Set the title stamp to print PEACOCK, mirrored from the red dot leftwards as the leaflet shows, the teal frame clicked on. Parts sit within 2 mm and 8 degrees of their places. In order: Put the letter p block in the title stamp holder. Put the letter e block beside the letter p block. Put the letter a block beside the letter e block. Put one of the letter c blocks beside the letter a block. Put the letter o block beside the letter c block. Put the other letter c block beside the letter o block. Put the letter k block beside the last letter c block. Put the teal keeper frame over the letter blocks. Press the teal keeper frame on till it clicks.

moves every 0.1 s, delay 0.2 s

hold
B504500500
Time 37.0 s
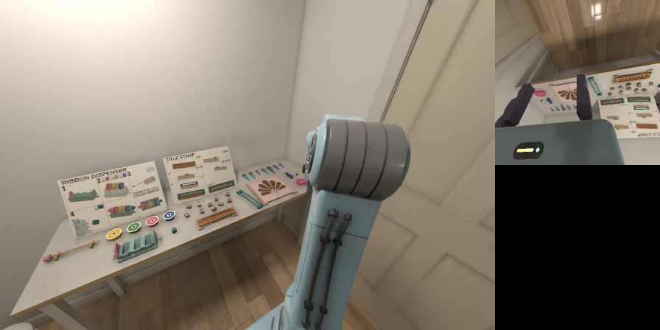C530 R559602371500600501412500453072e534527297

B513500500
B519500500
B514500500
hold
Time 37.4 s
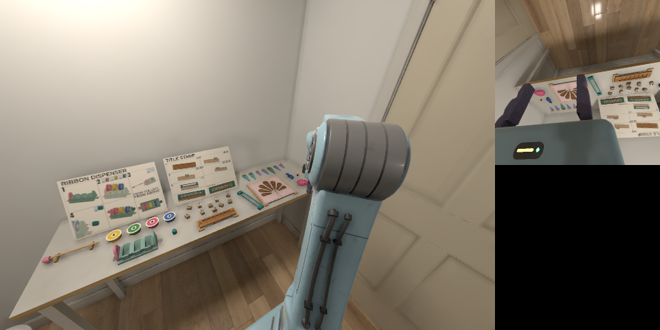C530 R559602371500600501412500453072e535527296

hold
hold
hold
hold
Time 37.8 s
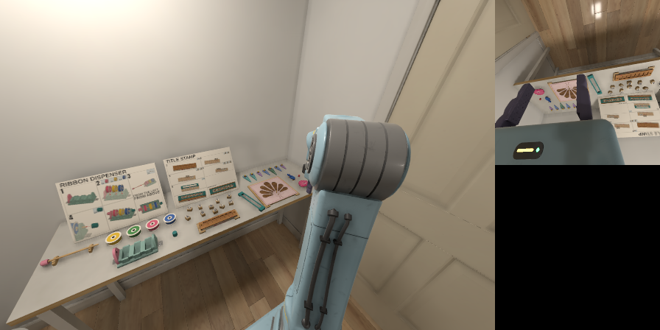C530 R559602371500600501412500453072e534527297

R494504503500505500500
R486509507500511500465
R474517514500521500500
R465523519500529500500
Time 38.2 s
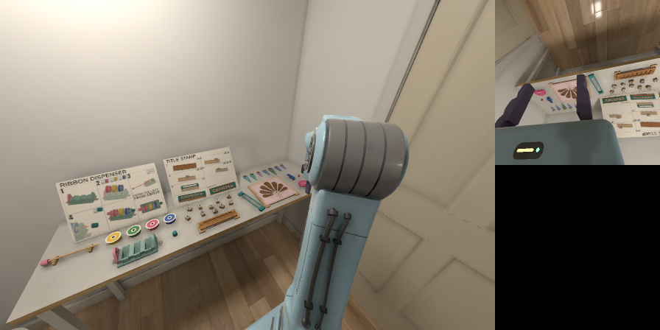C530 R558603372500600501409500458072e534527297

R460526521500533500500
R460526521500534500500
R459527521500534500500
R458528523500535500500
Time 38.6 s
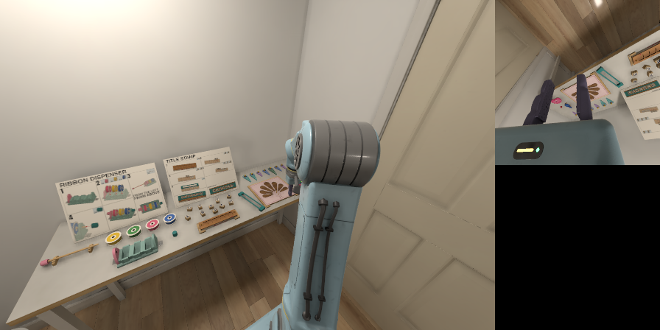C530 R543613380500600501400500499037e532529304

R457528523500536500500
R457528522500537500500
R455529523500538500500
R454530524501538500500
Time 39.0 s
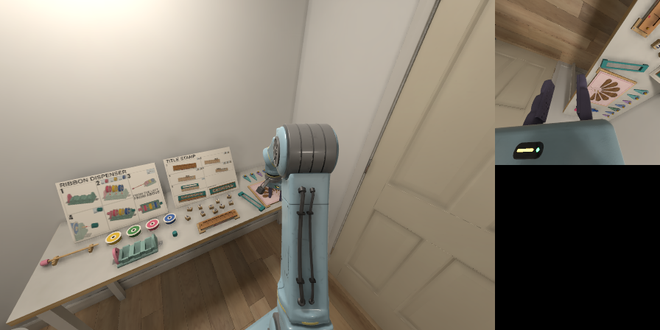C530 R524625390500600500414500550037e525533317

R454530525501539500500
R455530524500539500500
R454530525500539500500
R454530525501539500500
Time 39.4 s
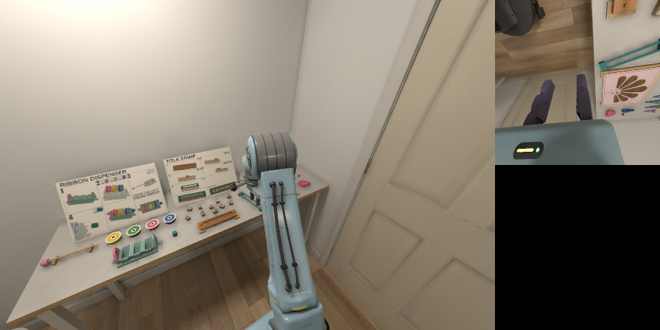C530 R504638401500600500456500590037e513542330

R454530525501539500500
R454530525500539500500
R453531525500539500500
R454531525501539500500
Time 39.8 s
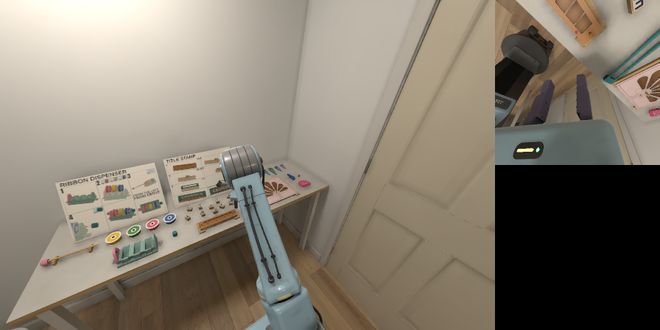C530 R484651411500600500513500599037e496556341

R457529523501537500500
R464524520501531500500
R472518516501524500500
R480512511501517501500
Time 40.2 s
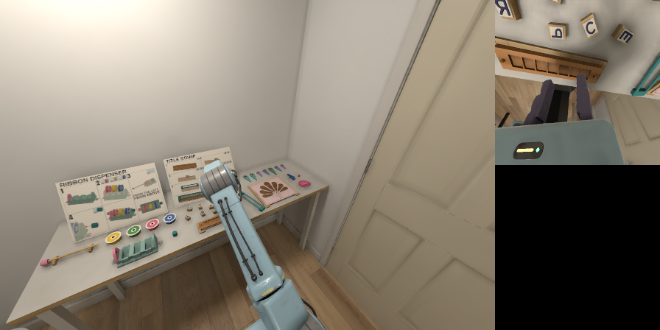C530 R465664421501600499564500577037e479576349

R489507507500510501500
R495504504500505500500
R498502502500502500500
hold
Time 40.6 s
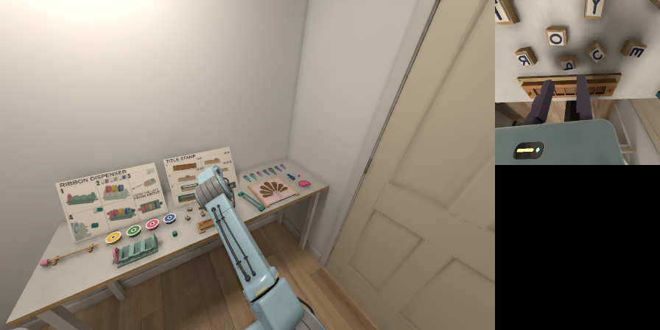C530 R457669426500600499579500561037e473588352

hold
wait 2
R500505500
R500511499
R500517498e501505503
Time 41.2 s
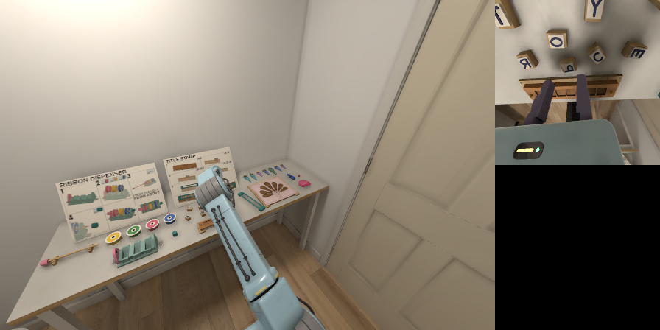C530 R456669426500600500580500560037e473589352

R500519498
R500517500
R499514500
R500509500
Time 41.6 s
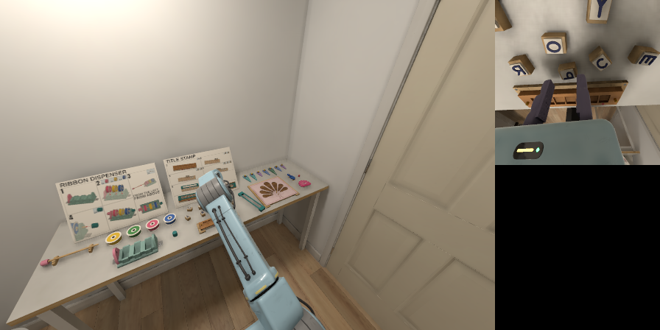C530 R456676425500600500580500560037e473591353

R500504500500501500485
R499502499
hold
hold
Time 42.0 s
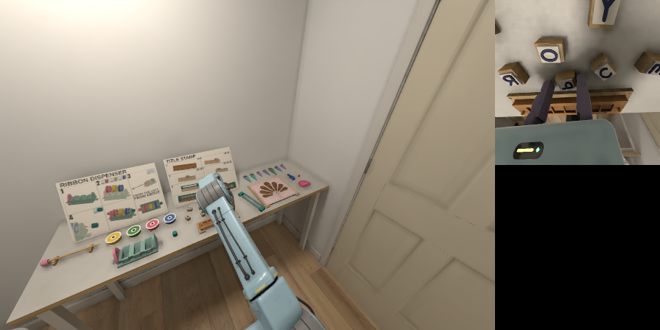C530 R456680425500600499580500560034e473594354

R499500500
R499500500500500500494
R500500500
R500499500
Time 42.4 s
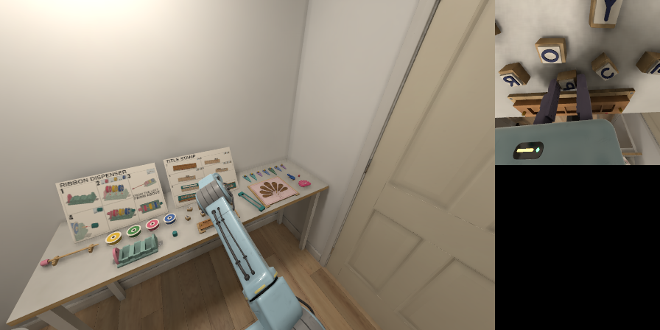C530 R456681425500600499580500559026e472594354

R500492500
R501484500501498500500
R503475499500493500500
R506472497500487500500
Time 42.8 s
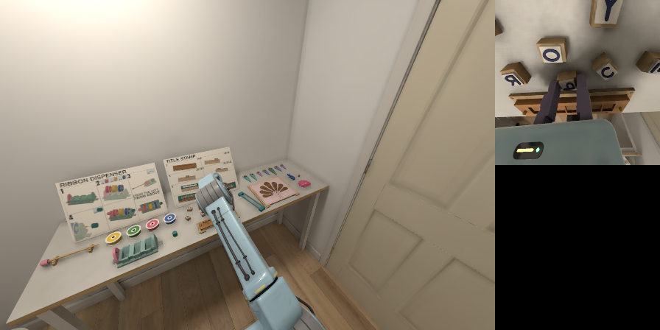C530 R456679425500600499580500559026e472593354

R512479496500476500500
R516489495499465500500
R519498494499460500500
R520500493499457500500
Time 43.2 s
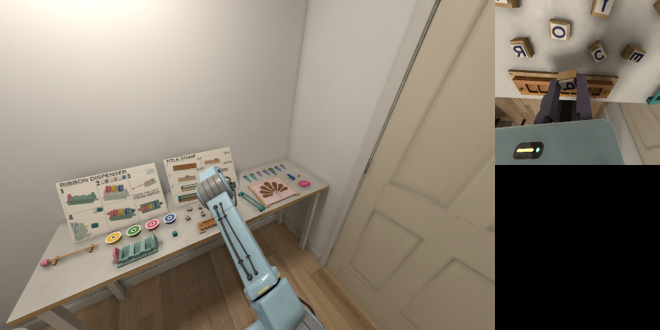C530 R459669424500600501565499576026e475584352

R520501493500456500500
R520502494500456500500
R518503493499461500500
R515503495499468500500
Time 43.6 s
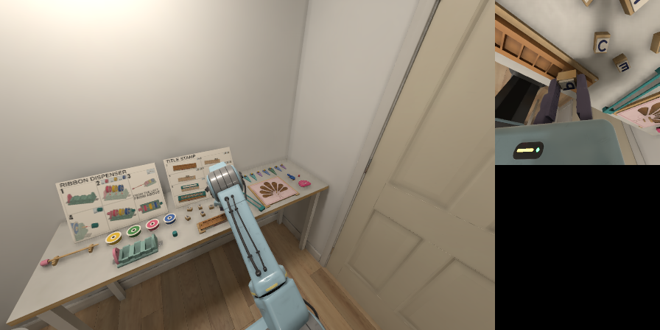C530 R467669421500600500508500600026e484577352

R510504497500477500500
R506503498500485500500
R503501498500492500500
R502500499500496500500
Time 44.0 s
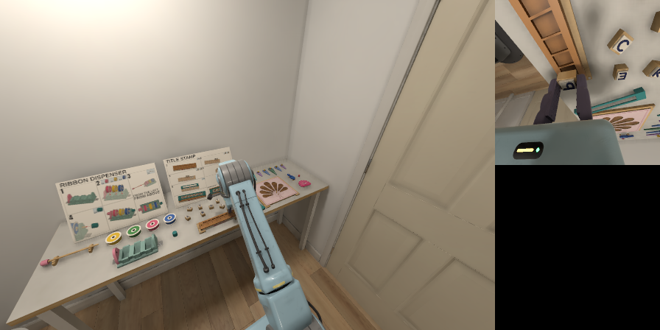C530 R474670419500600500460500592026e491573354

hold
hold
hold
R501503501
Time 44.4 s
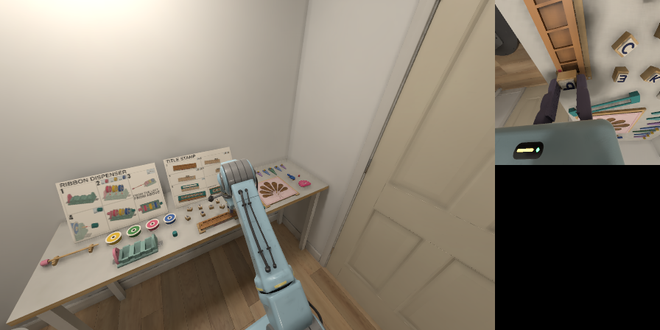C530 R475670419500600500452500588026e493573354

R501506501500501499500
R501508501
R500508500
R501508500
R500508500
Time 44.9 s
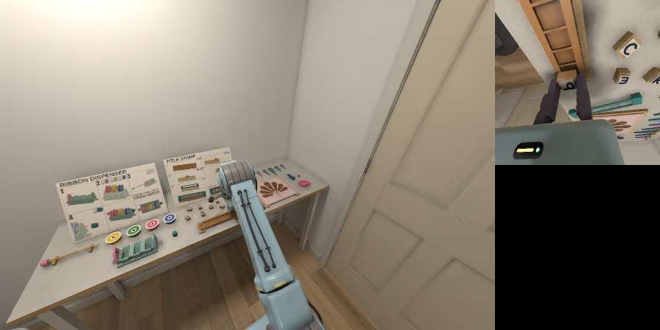C530 R475672419501600500453500588026e492574355

R500507500
R500505500
R500503500
R500503500
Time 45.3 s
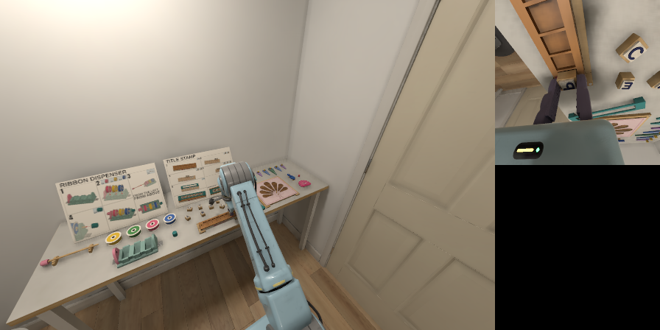C530 R475676419501600500453500588026e492576356

hold
hold
R500500500500500500510
R499500501500500500508
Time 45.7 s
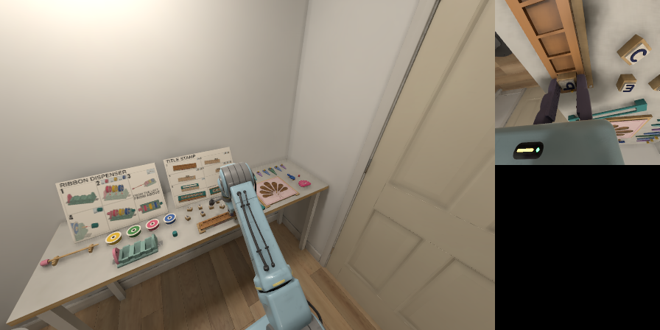C530 R475677419501600500453500588026e492577356

R499499501
R500497500
R500492500
R500487501500498500500
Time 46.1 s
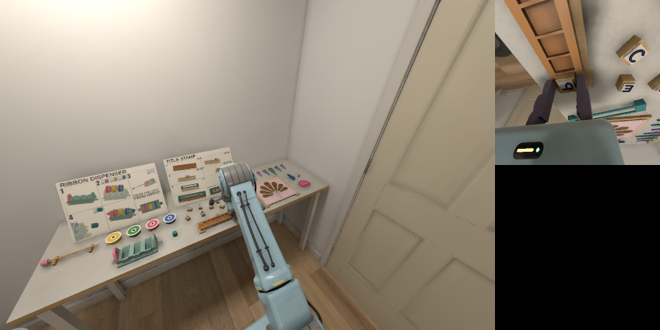C530 R475677419501600500453500588034e491577356

R499484504500492500500e507494499
R499484508500484500503
R498490514500474500500
R495497518500465500500
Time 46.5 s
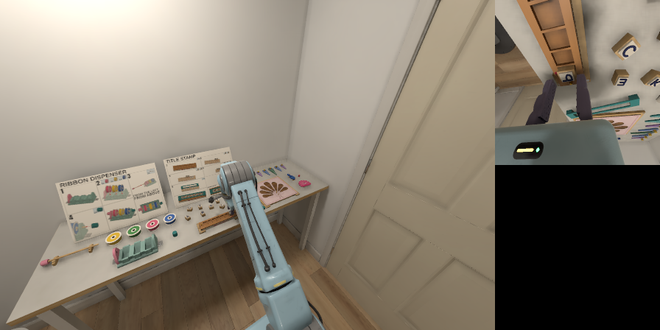C530 R475672420501600501448500586034e493575355

R495501520499460500500
R495501520499459500500
R496502521499458501500
R496503520500459501500
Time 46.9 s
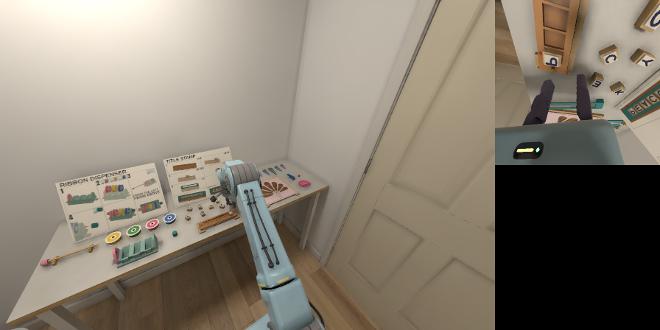C530 R473669427501600500414501552037e497579359

R496504518500464501500
R496504515500470500500
R498504511500478500500
R498502507500486500500
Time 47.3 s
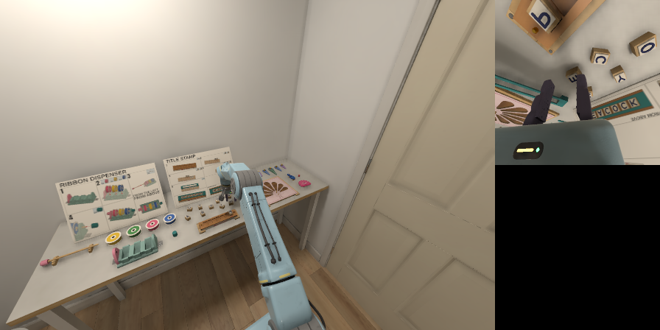C530 R471670435500600500400500495037e500589365

R499501504500493500500
R499501502500497500500
hold
hold
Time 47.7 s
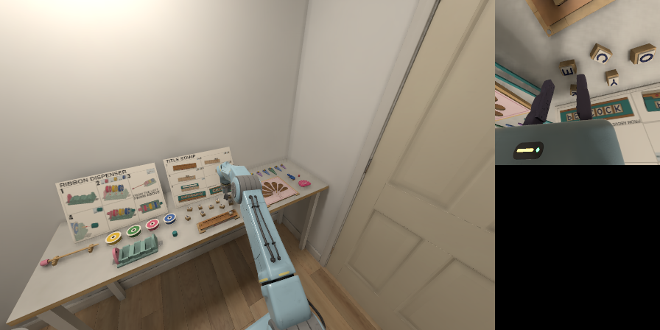C530 R471671439500600500404500471037e499595367

R500504501
R501509501
R501514501
R501516501
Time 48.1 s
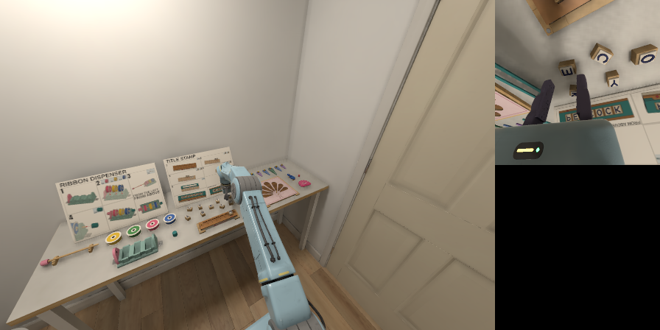C530 R471672439500600500404500471037e499596367

R501515501
R501512500
R500507500
R500504500500500500485
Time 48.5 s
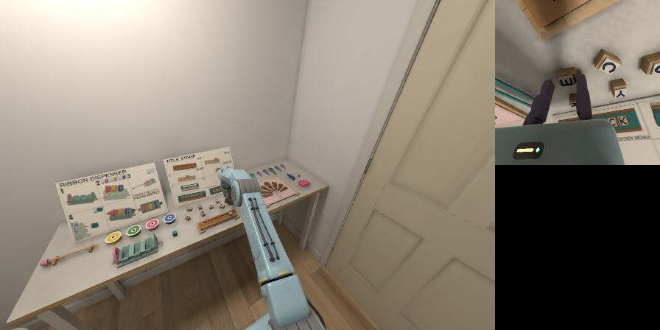C530 R471679440500600500404500471037e499600368

R501501500
R502500500
hold
hold
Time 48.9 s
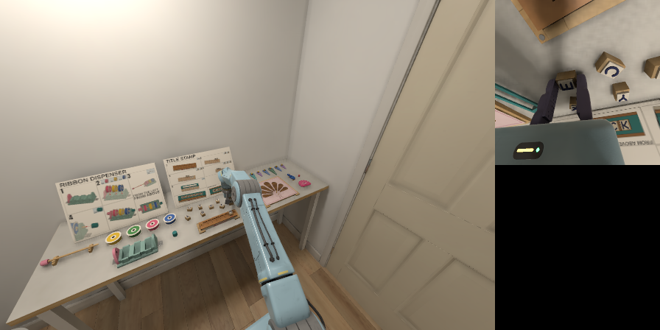C530 R472680440500600500404500471027e499601369

hold
R500500500500500500494
hold
hold
R500492500
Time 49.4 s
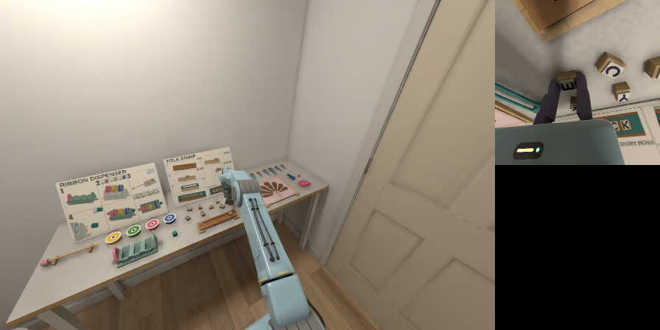C530 R472680440500600500404500471026e500601369

R500484500500502500500
R500475496501507500500
R499472492500513500500
R498478485500523500500
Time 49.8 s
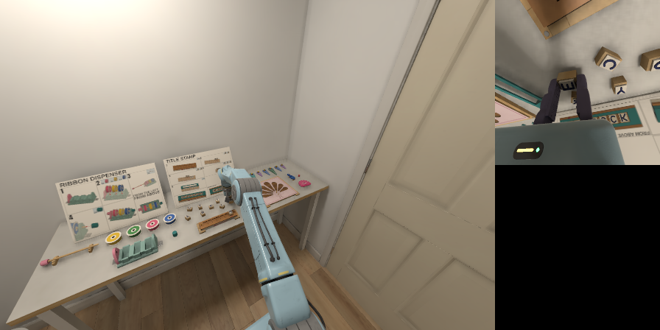C530 R472676440500600500404500473026e500599368

R498490480500533500500
R498497476500539500500
R499499475500542500500e495474486
R498501474500543500500
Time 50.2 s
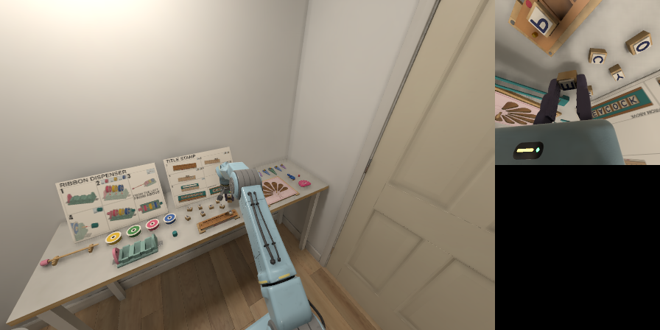C530 R471668433500600501401500513026e499586363

R499502475500542500500
R498503477500537500500
R499503482500531500500
R499503487499522500500
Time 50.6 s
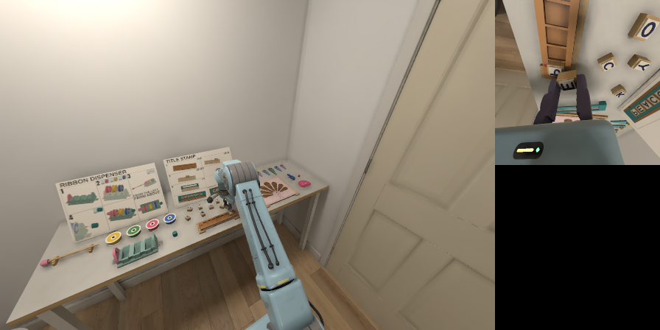C530 R470669421500600501428499569026e495576357

R499502491499514500500
R500502495500508500500
hold
R500500500500501500500
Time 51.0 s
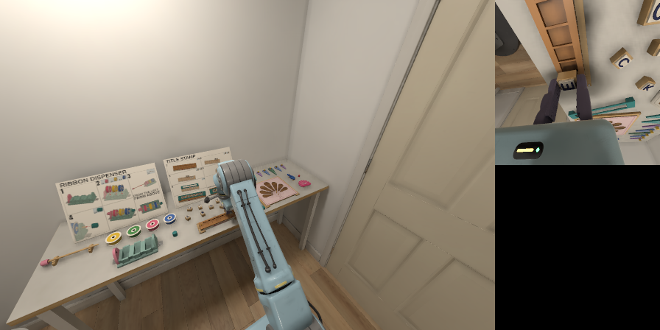C530 R470670416500600500451500587026e491572353

R500500500
hold
hold
R500503500499500500500
R500506500
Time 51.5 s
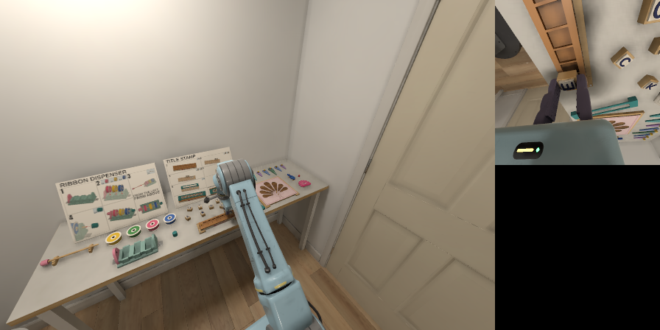C530 R470670416500600500453500588026e491572353

R500508500
R500508500
R500508500
R500508500
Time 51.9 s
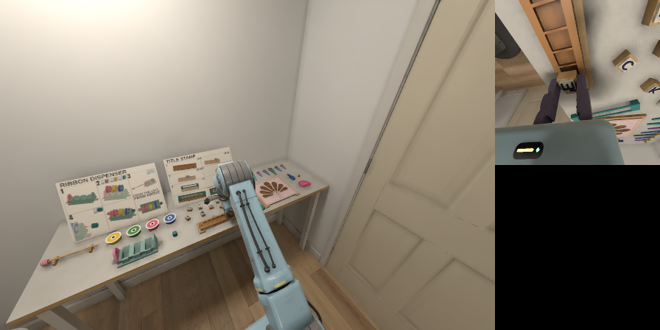C530 R470673416500600499453500588026e490574354

R500507500
R500505500
R500504500
R500503500
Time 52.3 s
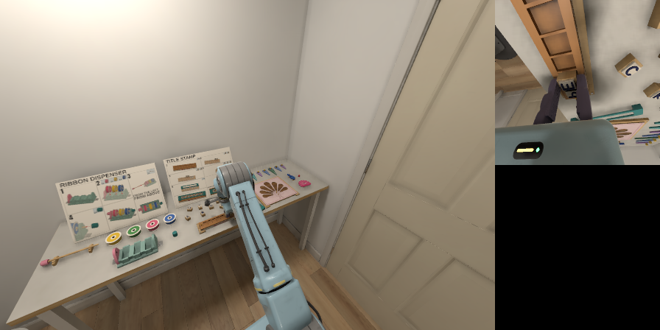C530 R470676416500600499453500588026e490576355

hold
hold
R500500501499500500510
R500500501499500500508
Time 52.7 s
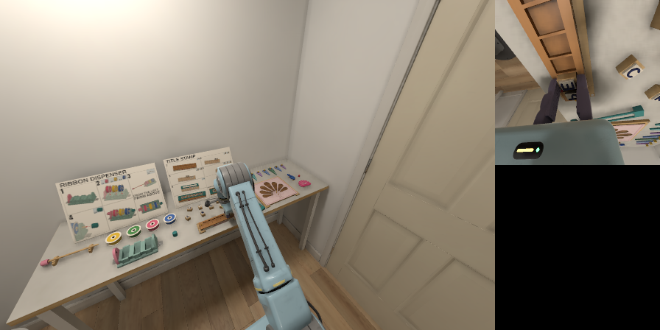C530 R470677416500600499453500588026e490576355

R500499501
R499497501
R499492500
R497486500
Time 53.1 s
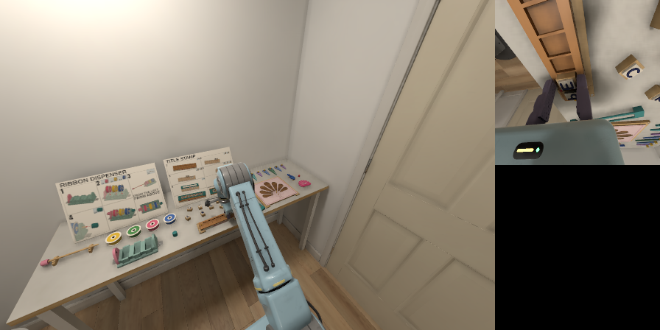C530 R470677416500600498453501588034e490577355

R488481499501498500500
R477481499501496500503
R462488498500493500500
R450496498500490500500
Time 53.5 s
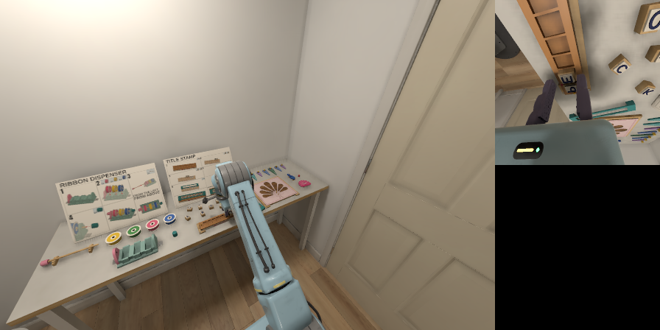C530 R466671416500600499451500587034e489574353

R443501497500488500500
R443502496500488500500
R442503497501488500500
R442504497501489500500
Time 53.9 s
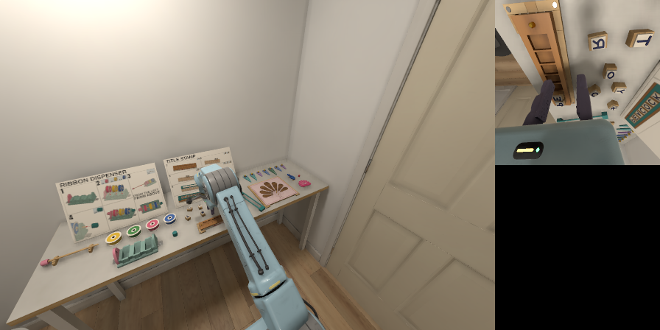C530 R444668415500600499438501579037e480579351

R449505497500490500500
R459506498500492500500
R471505499501494500500
R481503499501496500500
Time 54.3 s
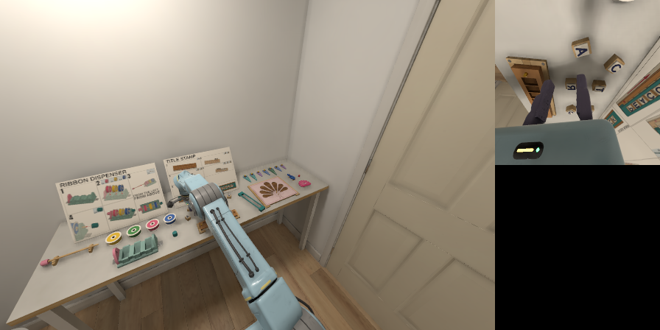C530 R421670414500600499427501568037e468594351

R490502500500498501500
R495502500
hold
hold
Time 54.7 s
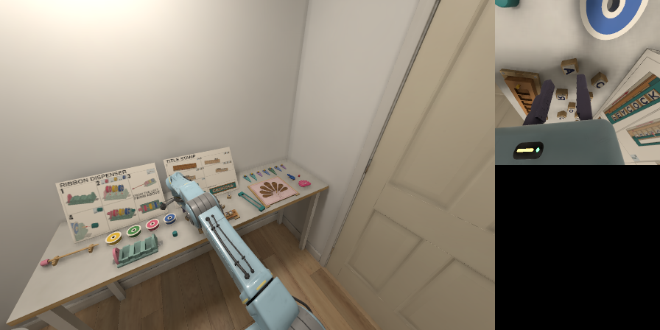C530 R414672414500600500423500564037e463604350

hold
R500504501
R501509501
R501514501
R500516501
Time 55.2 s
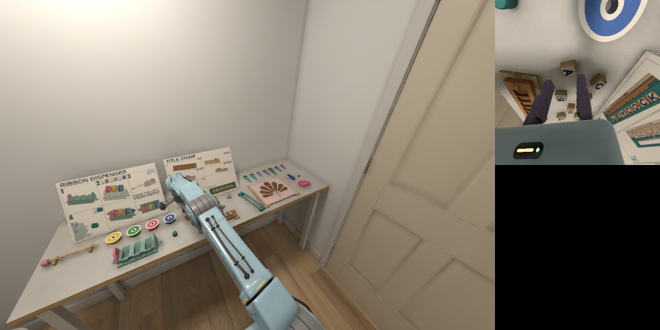C530 R413673414500600500423500564037e463605351

R500515500
R500511500
R501507500
R501504500500500500485
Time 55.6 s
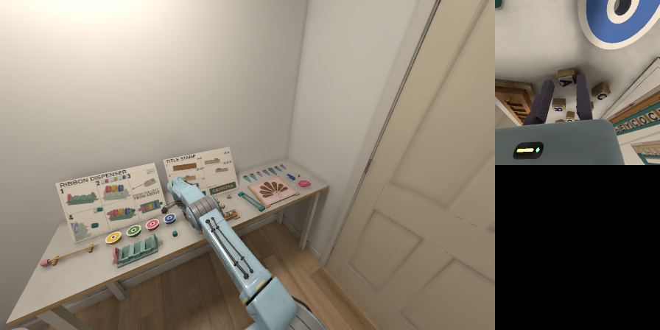C530 R414679414500600500423500564037e462609351

R501501499
hold
hold
hold
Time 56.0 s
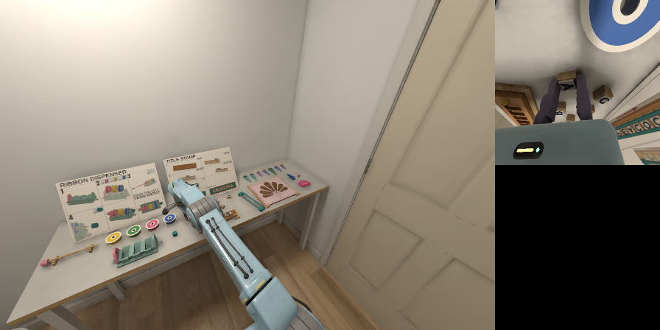C530 R414680414500600500423500564026e462609351

R500492500500500500494
R502484500
R508474500500502500500
R517471500500504500500
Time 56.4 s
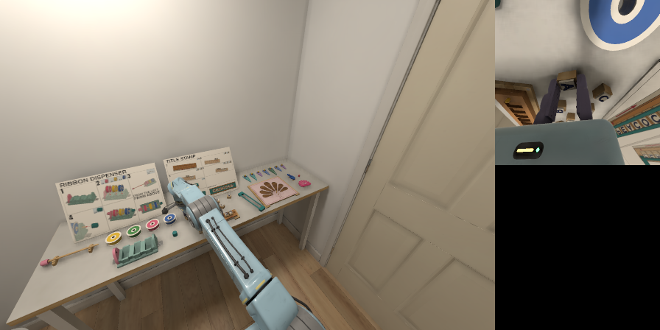C530 R414678414500600500423500564026e463608351

R531477500500507500500
R543488500500509499500e524457500
R551496500500511500500
R554499499500512500500
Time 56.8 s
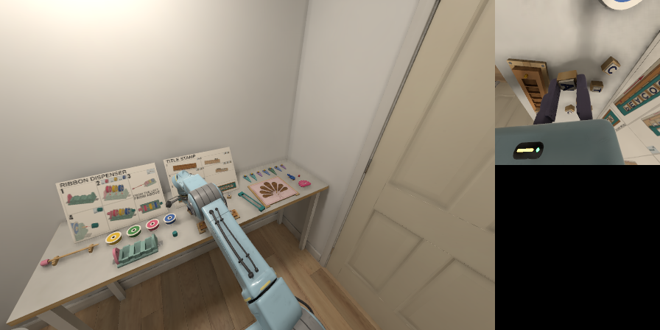C530 R424668414500600500429499570026e467594350

R554501499499512500500
R553503500499511500500
R548504500500510499500
R539504499500509499500
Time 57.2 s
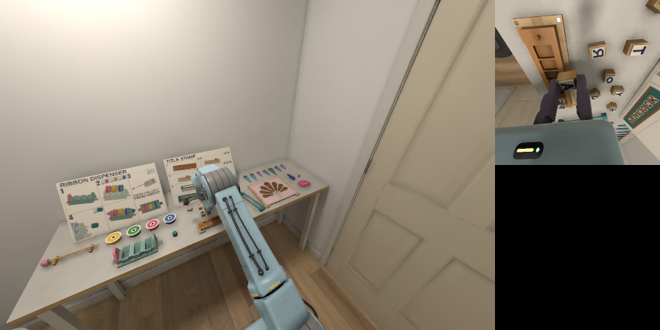C530 R447668413499600500442500581026e479578350

R527504499500506500500
R519503501500504500500
R510502501
R504502500500501500500
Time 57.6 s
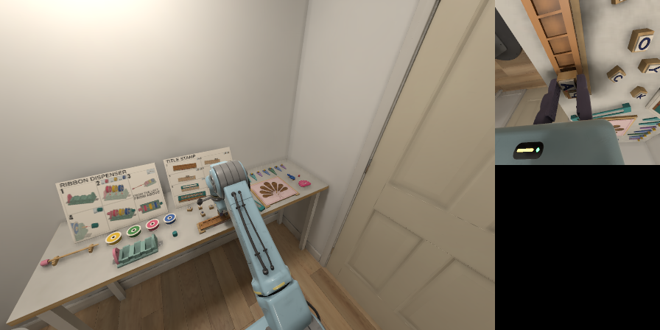C530 R462670413500600500451499587026e486572351

hold
hold
hold
R500502500499500500500
R500505500
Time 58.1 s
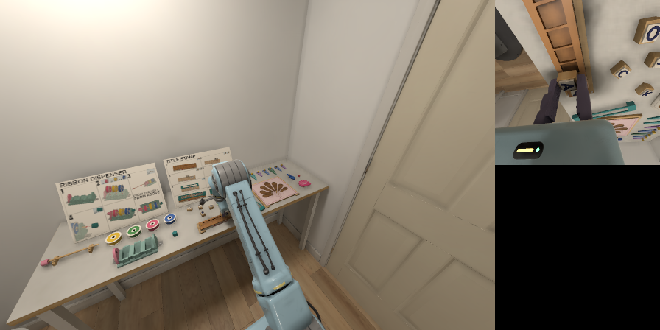C530 R464671413500600500453500588026e488572351

R500508500
R500509500500501499500
R500509500
R500507500500500500500
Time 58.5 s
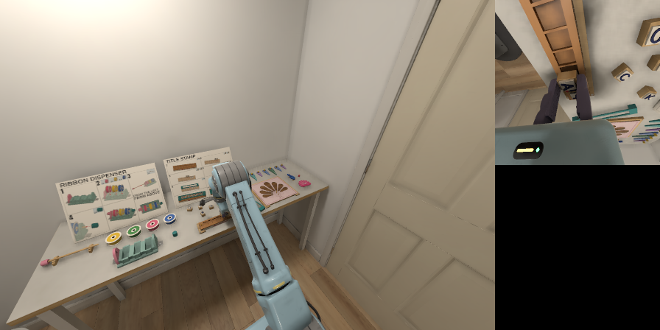C530 R464673413500600499453500588026e487573352

R500506500
R500505500
R500504500
R500503500
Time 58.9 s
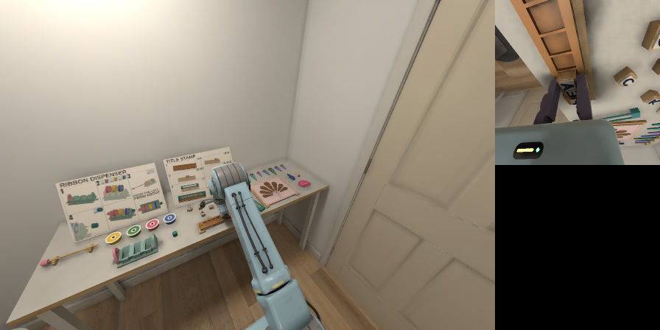C530 R464676413500600499453501588026e487575353

hold
hold
R500500501500500500510
R500500501500500500508
R500499501
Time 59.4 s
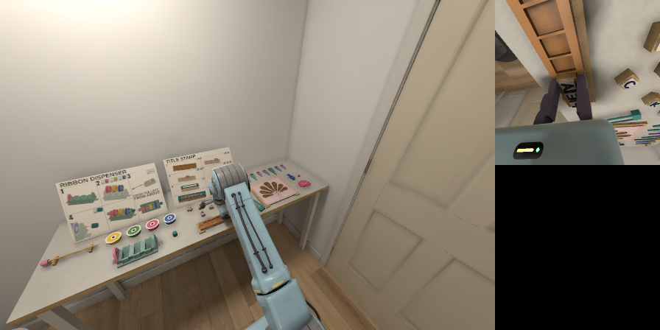C530 R464677413500600499453501588026e486576353

R500497500
R500492500
R500487501500502500500
R500483503500510500500
